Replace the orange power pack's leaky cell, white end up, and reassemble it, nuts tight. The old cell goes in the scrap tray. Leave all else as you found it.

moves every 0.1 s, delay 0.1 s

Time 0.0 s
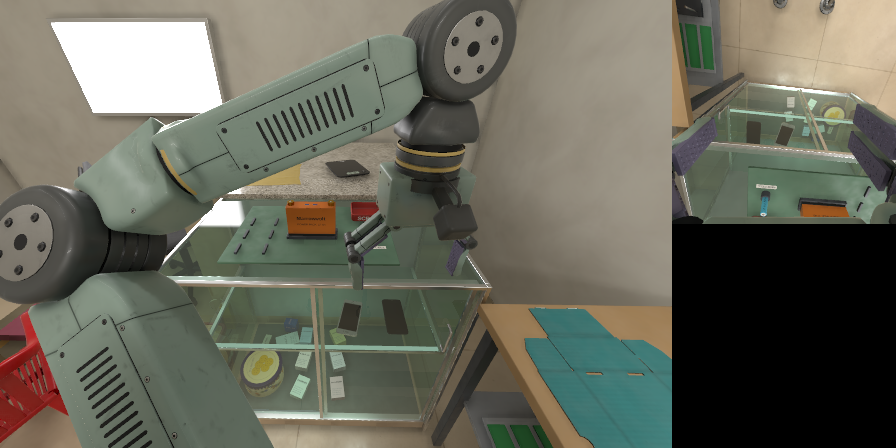C532 R520559312500600500400500490120e439536296 E495532

hold
B503501499
B511504497
B523509495
B535514492
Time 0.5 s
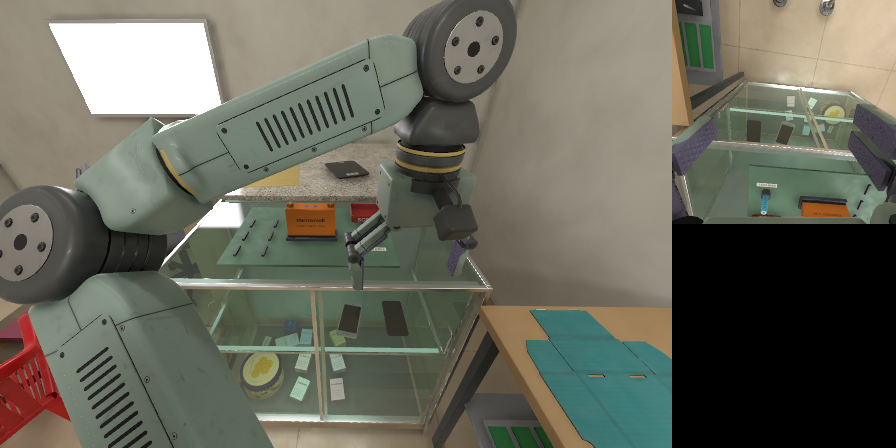C532 R520559312500600500400500490120e439536296 E495532

B545517490
B553520488
B558522486
B562523485
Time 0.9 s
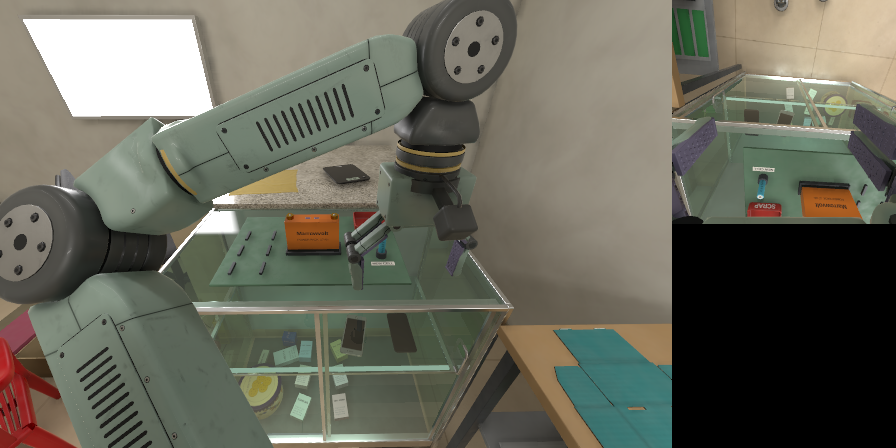C532 R520559312500600500400500490120e440536293 E495532

B563524485
B562523486
B557522487
B550519488
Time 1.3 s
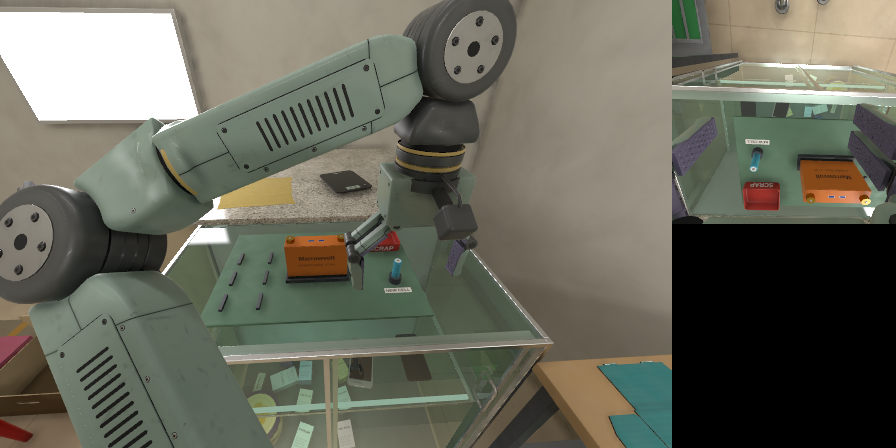C533 R520559312500600500400500490120e440535293 E495532

B542516490
B533512492
B521508495
B510504497
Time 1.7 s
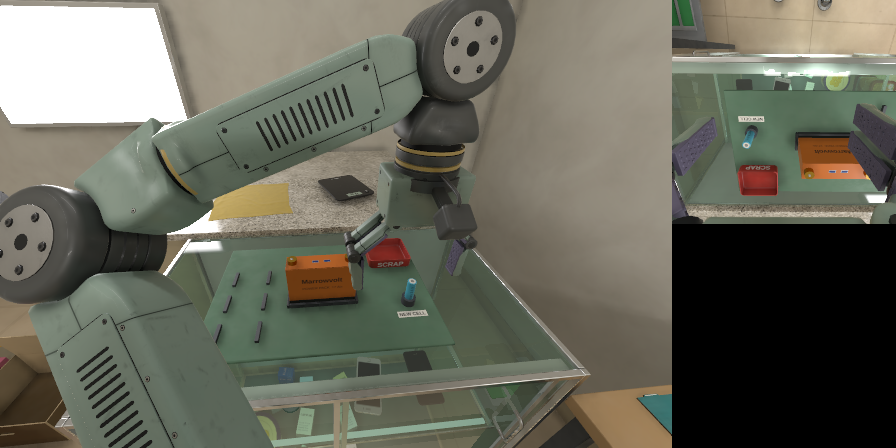C533 R520559312500600500400500490120e439535295 E495532

hold
hold
hold
hold
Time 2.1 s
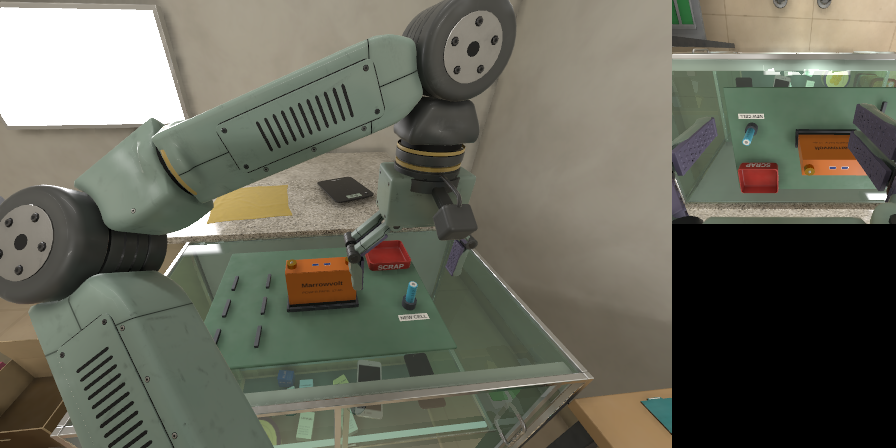C532 R520559312500600500400500490120e439536297 E495532

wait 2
E501505
E504523
E508546
E510559
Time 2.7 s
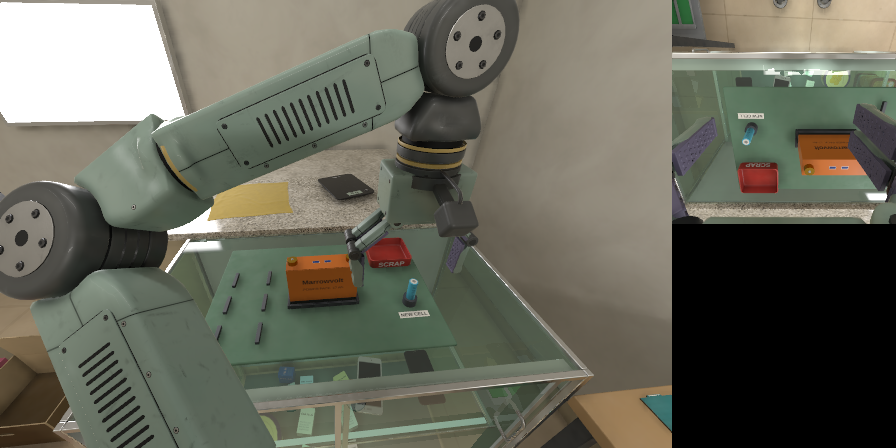C534 R520559312500600500400500491120e439535297 E495533

E509552
hold
hold
hold
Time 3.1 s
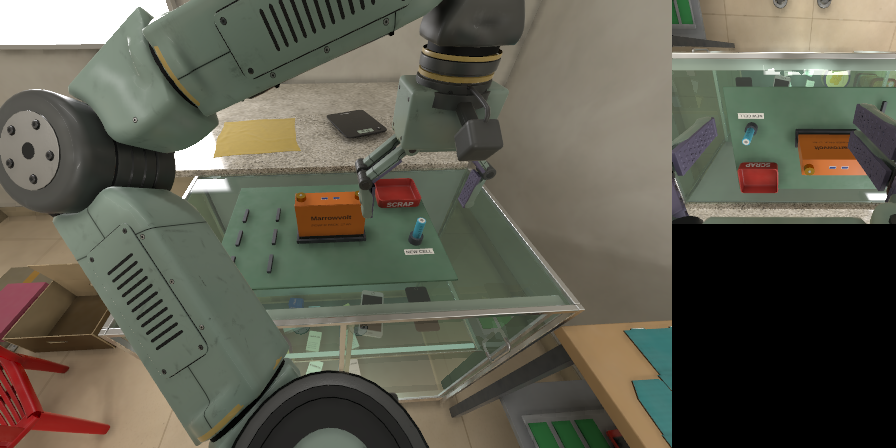C546 R523554313500600500400500494120e441530300 E497546

hold
hold
hold
R499501501500500500460
R497503509500500500460
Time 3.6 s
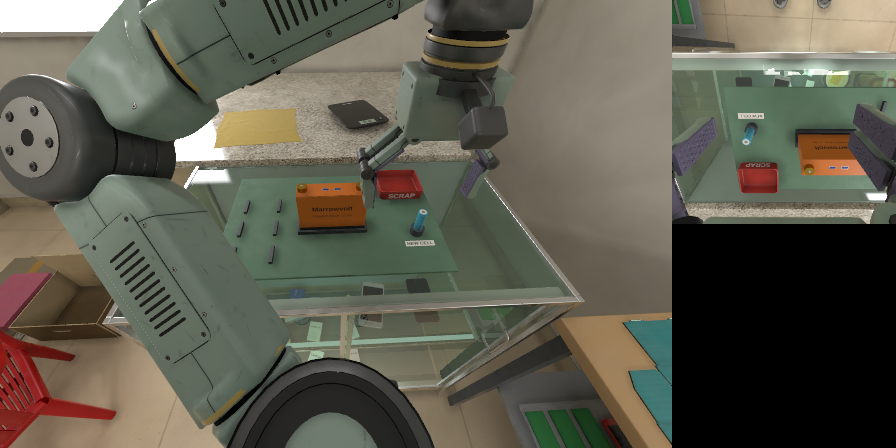C547 R523554313500600500400500494119e442530301 E497547

R493506519500500500460
R488510531500500500460
R484514540500500500460
R482516545500500500460e494518507
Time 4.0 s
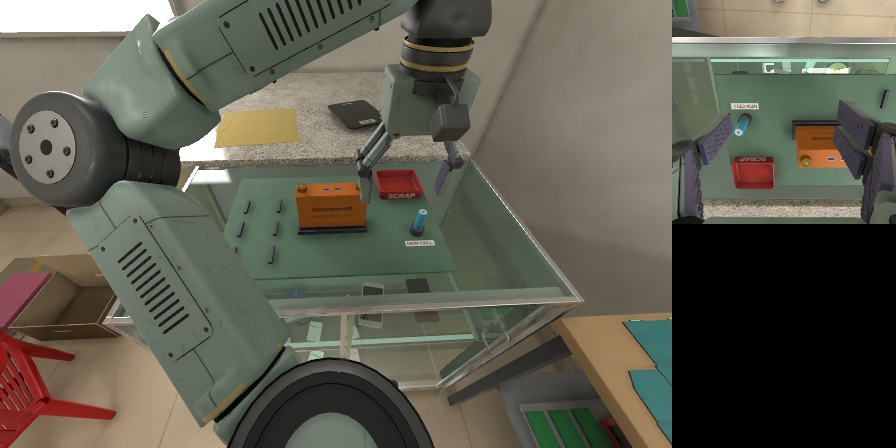C547 R519557323500600500400500494093e440534303 E497547

R482516548501500500460e495514505
R483515545501500500460e495502497
R483514542501500500464e497500497
R487511532e499503501
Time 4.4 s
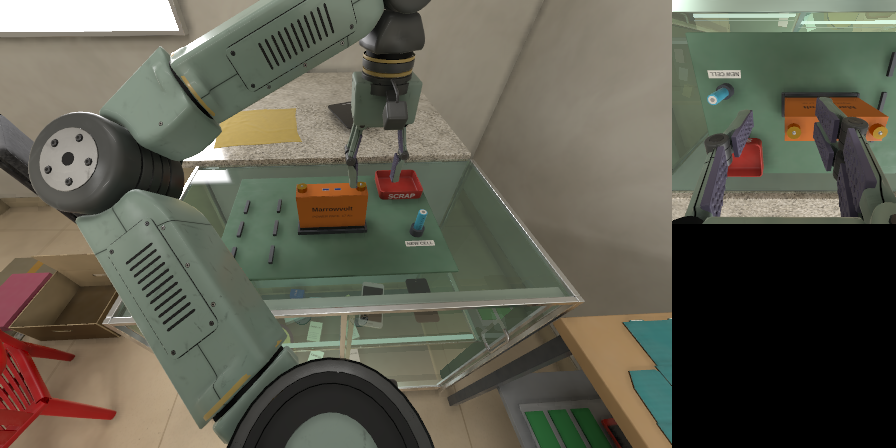C547 R510564344500600499400500495052e438539304 E497547

R491508523
R496503512
hold
R500500500
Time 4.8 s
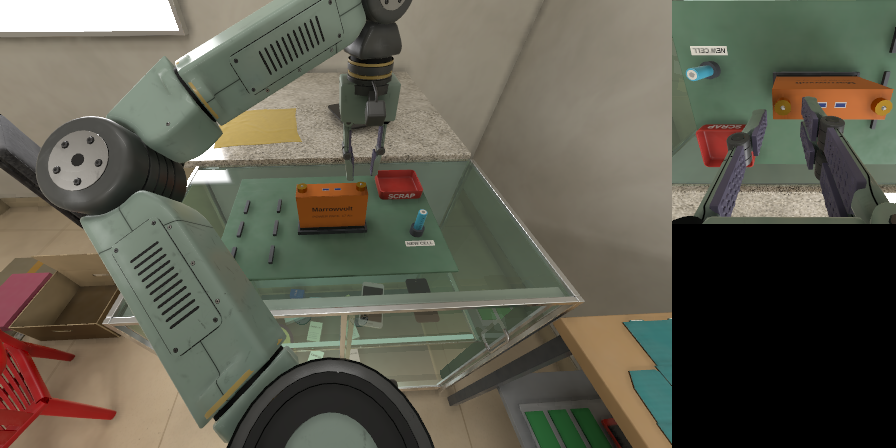C547 R508566350500600500400500495034e438541305 E497547

hold
R500500500500501500500
R501501500500507500500
R501502500500516500500e500505503
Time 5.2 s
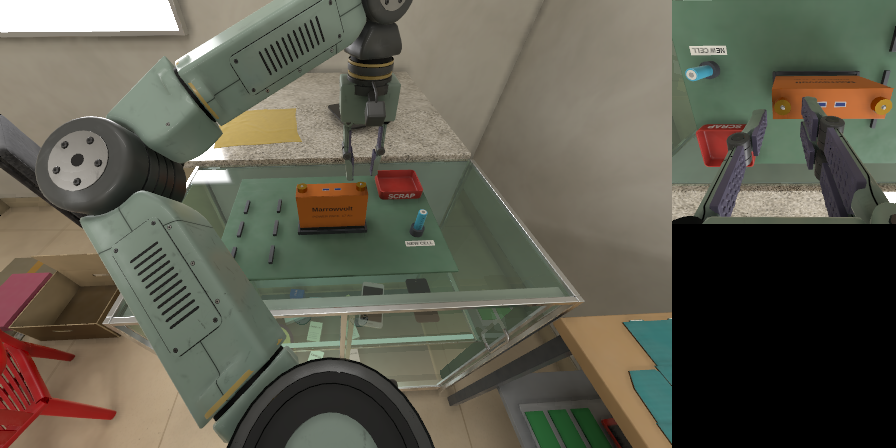C547 R508566350500600500400500496034e438541305 E497547

R500503500500528500500e500499499
R500504499500537500500
R500505499500542500500e499508504
R501506500500541500500e499503501
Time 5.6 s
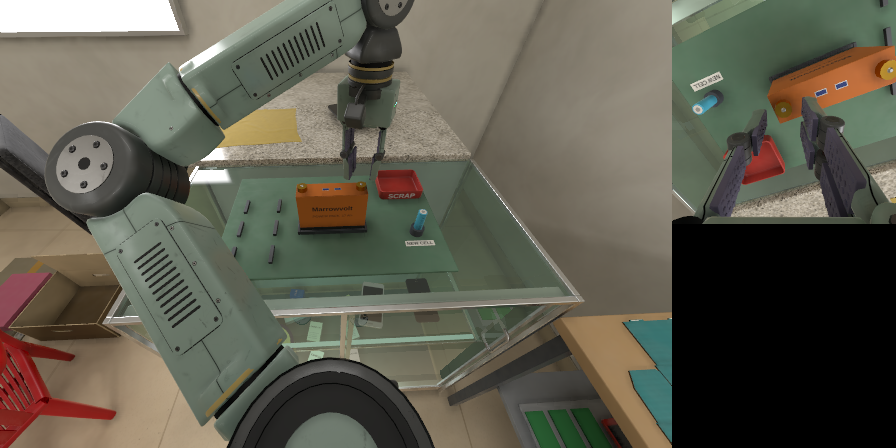C547 R508568350500600500408501539034e438543306 E497547

R500508500500534500500e498505501
R500510500500523500500e498509503
R500514500500512500500e497511503
R500514500500504500466
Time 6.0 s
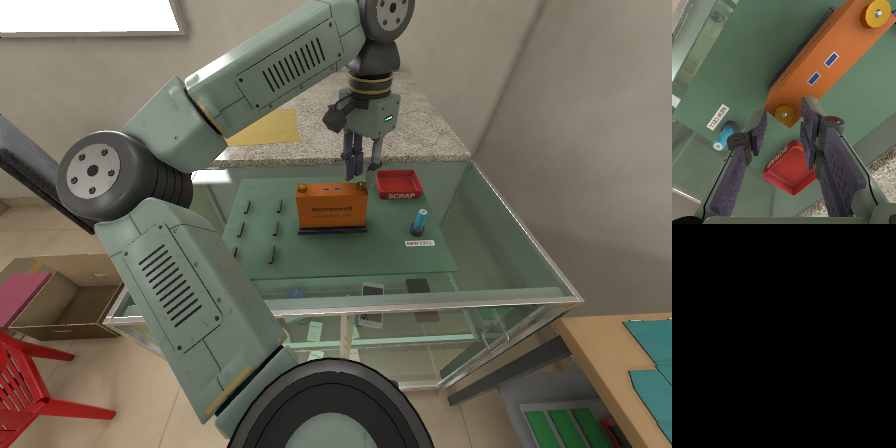C547 R508572350500600500433501574034e437546307 E497547

R500509500
hold
hold
hold
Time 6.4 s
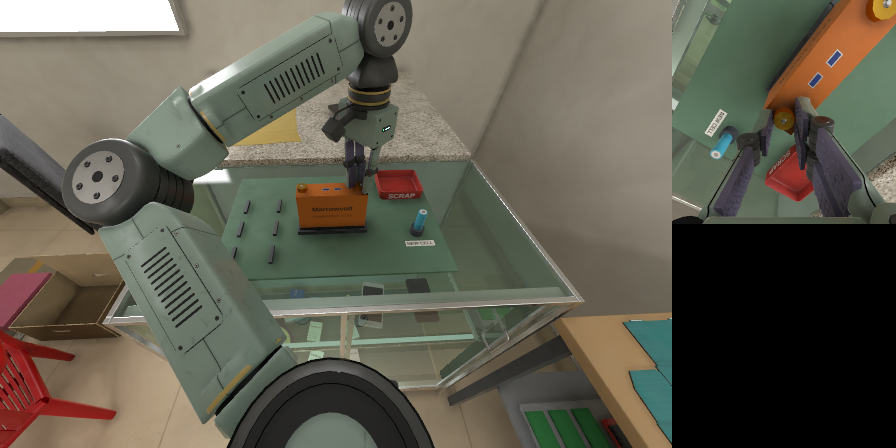C547 R508575350500600500434501575019e436548308 E497547

hold
hold
hold
hold
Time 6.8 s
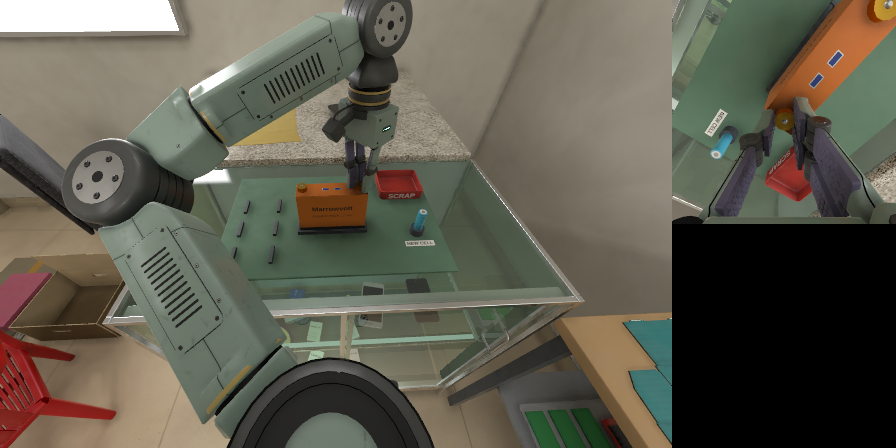C547 R508575350500600500434501575018e436548308 E497547

hold
R500500500501492500500
R500500500501481500500
R500499500500465500500
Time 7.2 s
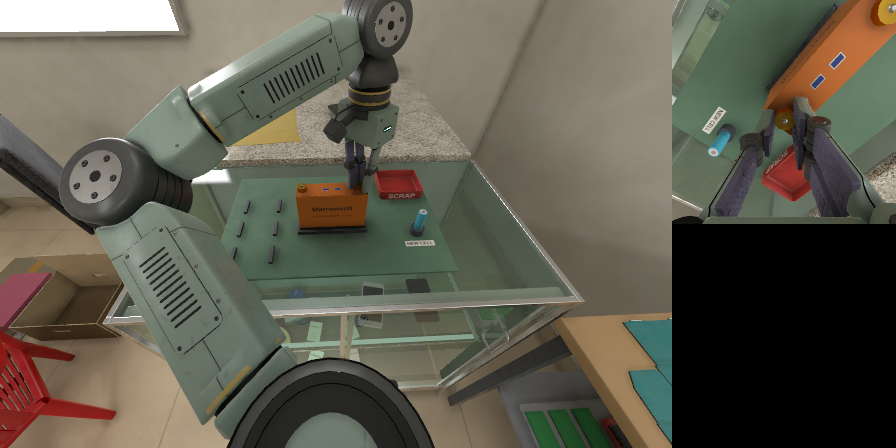C547 R508575350500600500428500570017e436548307 E497547

R500499500500452500500
R500499500500446501500e501474484
R499499500500445501500
R499499500500445500500e501486491
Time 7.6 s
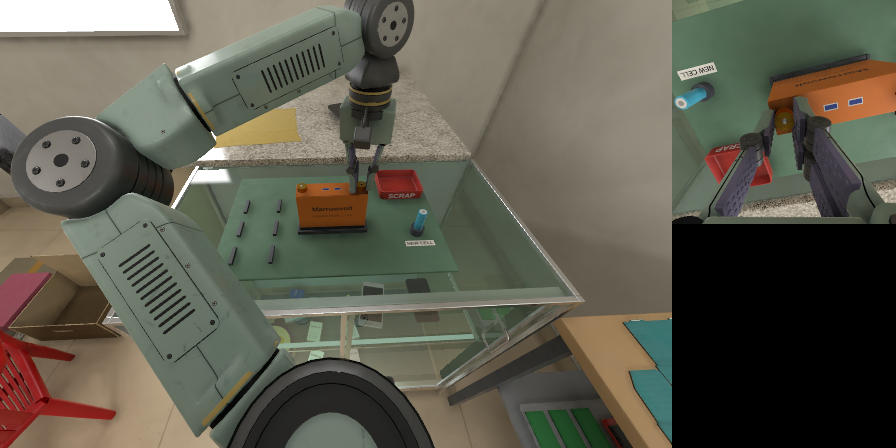C547 R509575350500600500400500508017e436540303 E497547

R499499500500444500500e501493496
R500500500500445500500e501497499
R500500500500446500500e500503502
R500500500500445500500e500501501
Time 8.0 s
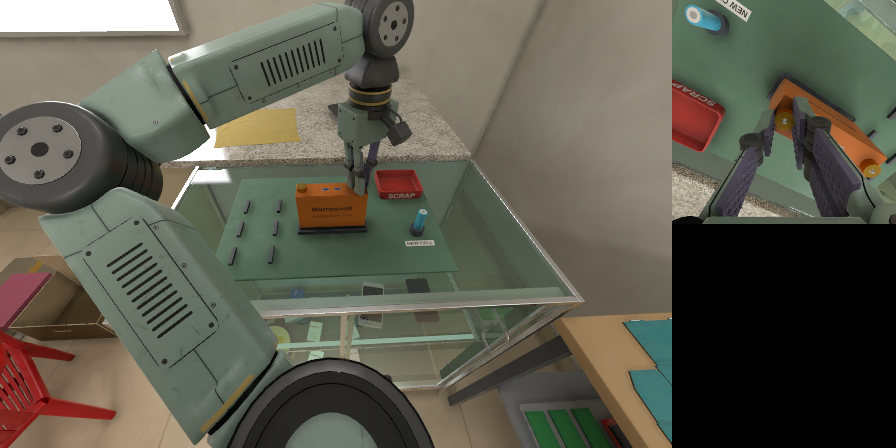C547 R508575350500600500425500434017e436536300 E497547

R500499500500444500500e500499499
R500499499500444500500e499499499
R500499499500445500500e499501500
R500499500500444500500e500501501
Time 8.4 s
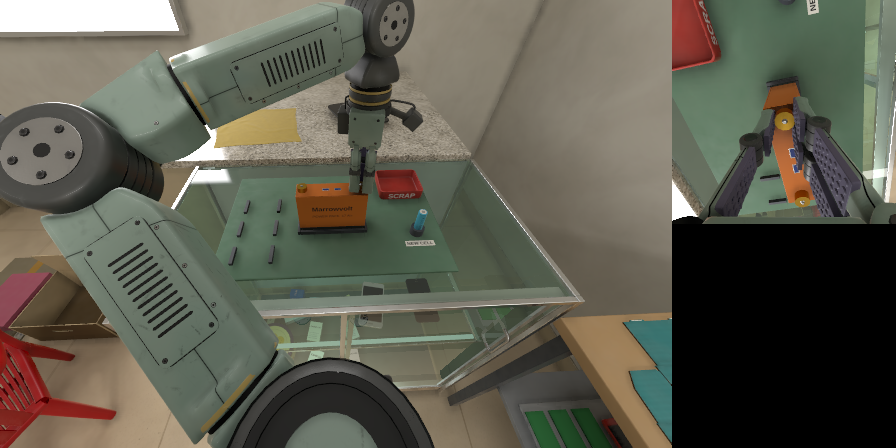C547 R508575350500600500496500400017e436536300 E497547

R500499500500444500500e500501501
R500499500500445500500e500497498
R500499500500444500500e500499499
R500499500500444500500e500502501
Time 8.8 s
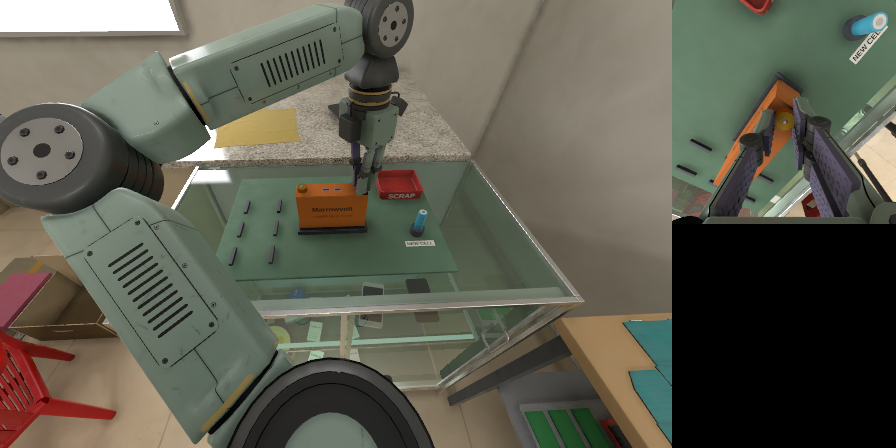C547 R508575350500600500577500436017e436536300 E497547

R501499500500445500500e500499499
R501499500500445500500e500500500
R500499500500445500500e499503502
R500499500500444500500e500499500
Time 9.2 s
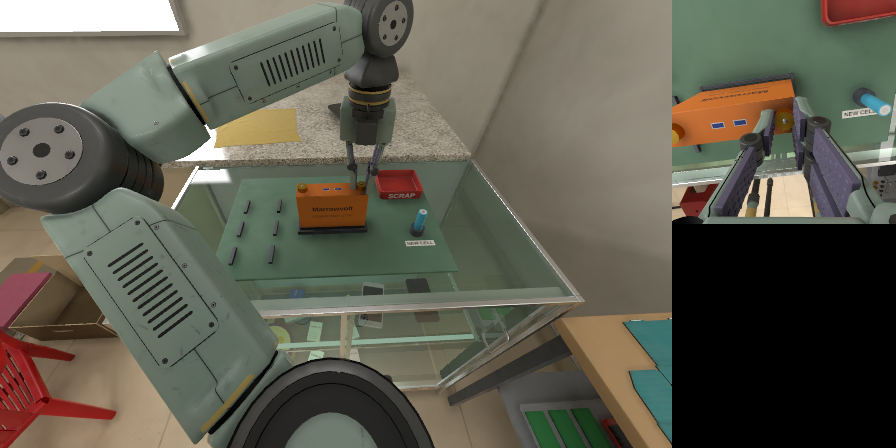C547 R508575350500600500600500502017e436536300 E497547

R500499500500445500500e501499500
R500499500500445500500e500498498
R500499500500446500500e500499499
R500499500500445500500e500502502
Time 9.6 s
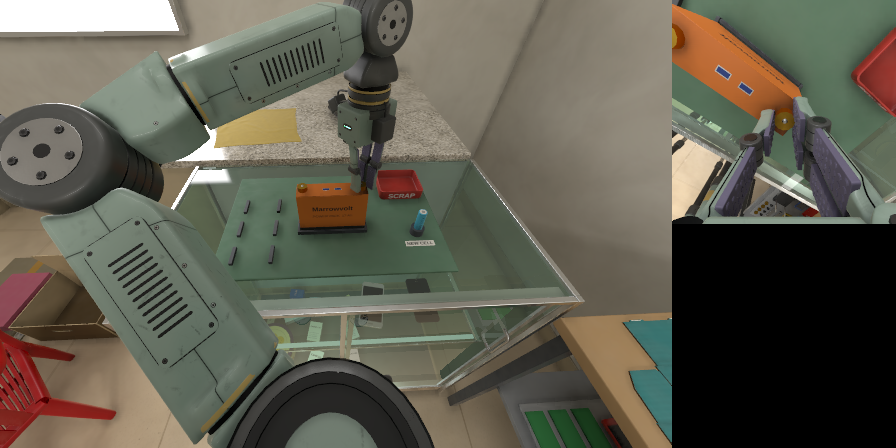C547 R508575350500600500568500573017e436536300 E497547

R500499500500444500500e501496498
R500500500500444500500e502488492
R500500500500448500500e501492494
R500500500500466500500
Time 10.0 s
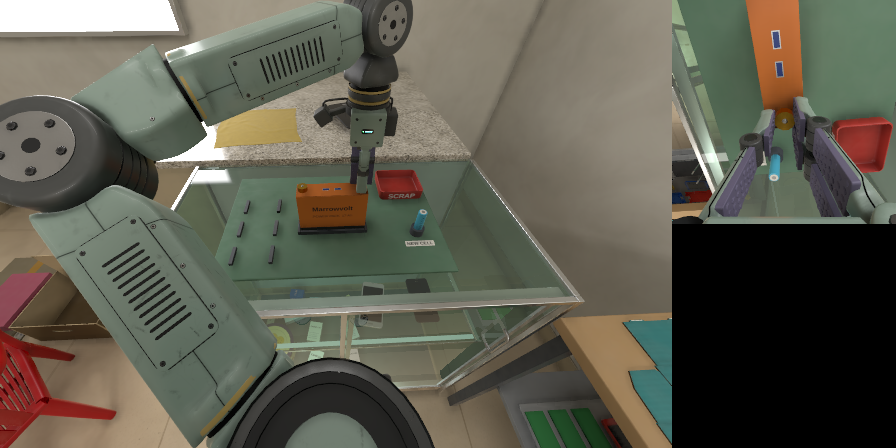C547 R508575350500600500494500600017e437534299 E497547

hold
hold
hold
R500500500500523500510e498513509
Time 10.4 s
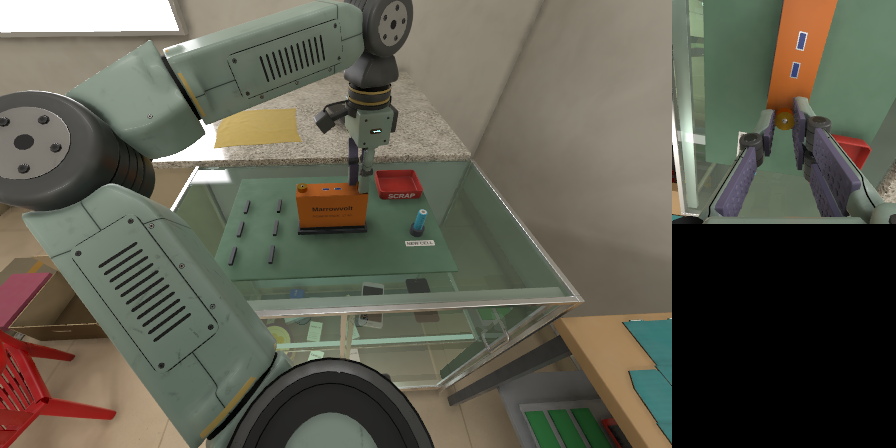C547 R508575350500600500475500597017e437533298 E497547

R500500500500546500500
R500500500500557500500
R500500500500557500500e500526517
R500500500500557500500e500514509
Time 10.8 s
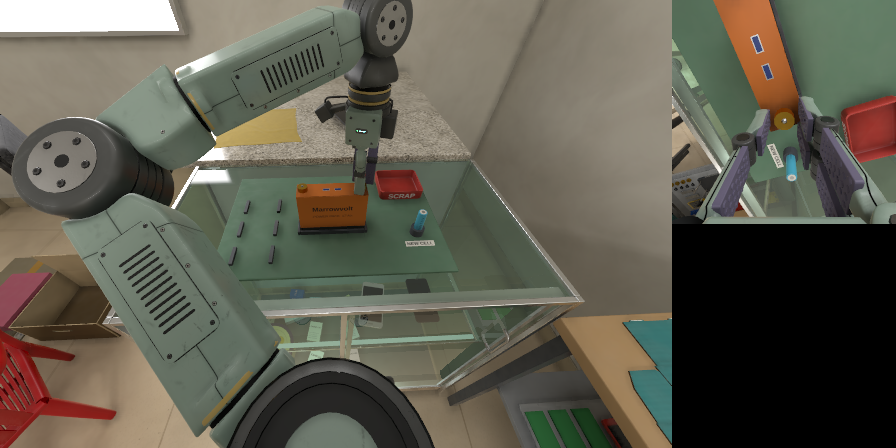C547 R508575350501600500546500589028e436543304 E497547

R500500500500557500500e501506504
R500499499501556500500e500502501
R500500500501557500500e500500500
R500500500500557501500e500500501
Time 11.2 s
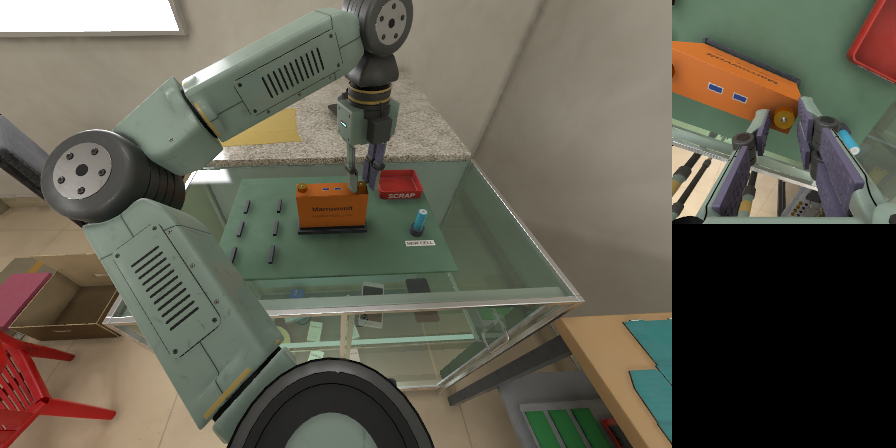C547 R508575350500600500597499526028e436545305 E497547

R500500500500558501500e501498500
R500500500500556500500e500501500
R499500500500557500500e500501500
R500500500500556500500e500499499
